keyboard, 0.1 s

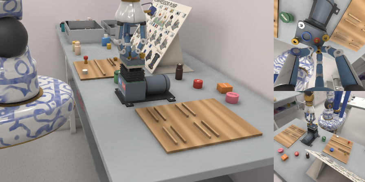R -14 240 839, 1 100 0, 24 -1 -97, 11, tips 0 -15 145, 9 6 146, -13 8 145. Base. Camera 406, 1 40 92, 100 -3 0

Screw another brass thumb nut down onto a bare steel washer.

> s1 e12 x11
